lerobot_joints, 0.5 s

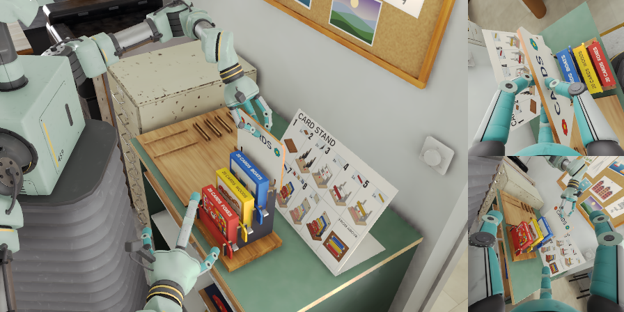R joints 23 55 -1 103 164 -93 44, 423 -251 366, 8 99 -11, 97 -5 26, 142, tips 0 -82 147, 71 41 147, -71 41 147. L joints 101 40 -89 108 104 -77 129, 574 101 347, 45 -35 -82, -77 -62 -15, 12, tips 0 6 146, 15 -10 148, -15 -10 147. Torso joints 450. Base. Camera 527 -798 1017, -2 76 -64, 100 3 1
{"right_j1.pos": 22.9, "right_j2.pos": 55.1, "right_j3.pos": -1.5, "right_j4.pos": 103.0, "right_j5.pos": 164.2, "right_j6.pos": -93.1, "right_j7.pos": 43.9, "right_grip.pos": 100, "right_thumb_x.pos": 0.0, "right_thumb_y.pos": -81.9, "right_thumb_z.pos": 146.7, "right_index_x.pos": 70.7, "right_index_y.pos": 40.8, "right_index_z.pos": 146.7, "right_middle_x.pos": -70.7, "right_middle_y.pos": 40.8, "right_middle_z.pos": 146.7, "left_j1.pos": 101.1, "left_j2.pos": 40.3, "left_j3.pos": -88.9, "left_j4.pos": 107.8, "left_j5.pos": 104.0, "left_j6.pos": -77.2, "left_j7.pos": 129.1, "left_grip.pos": 9, "left_thumb_x.pos": 0.0, "left_thumb_y.pos": 5.8, "left_thumb_z.pos": 145.6, "left_index_x.pos": 15.2, "left_index_y.pos": -10.4, "left_index_z.pos": 147.5, "left_middle_x.pos": -15.5, "left_middle_y.pos": -10.1, "left_middle_z.pos": 147.4, "t1.pos": 450.4, "forward.pos": 0.0, "left.pos": 0.0, "turn_left.pos": 0.0}

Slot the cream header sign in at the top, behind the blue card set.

{"right_j1.pos": 23.0, "right_j2.pos": 55.1, "right_j3.pos": -1.5, "right_j4.pos": 103.0, "right_j5.pos": 164.2, "right_j6.pos": -93.1, "right_j7.pos": 43.9, "right_grip.pos": 100, "right_thumb_x.pos": 0.0, "right_thumb_y.pos": -81.8, "right_thumb_z.pos": 146.7, "right_index_x.pos": 70.7, "right_index_y.pos": 40.8, "right_index_z.pos": 146.8, "right_middle_x.pos": -70.7, "right_middle_y.pos": 40.8, "right_middle_z.pos": 146.8, "left_j1.pos": 98.6, "left_j2.pos": 41.2, "left_j3.pos": -88.6, "left_j4.pos": 109.2, "left_j5.pos": 101.9, "left_j6.pos": -75.0, "left_j7.pos": 128.4, "left_grip.pos": 0, "left_thumb_x.pos": 0.0, "left_thumb_y.pos": -10.7, "left_thumb_z.pos": 135.5, "left_index_x.pos": 11.4, "left_index_y.pos": 3.3, "left_index_z.pos": 143.2, "left_middle_x.pos": -9.5, "left_middle_y.pos": 4.5, "left_middle_z.pos": 141.7, "t1.pos": 450.4, "forward.pos": 0.1, "left.pos": 0.1, "turn_left.pos": 0.0}
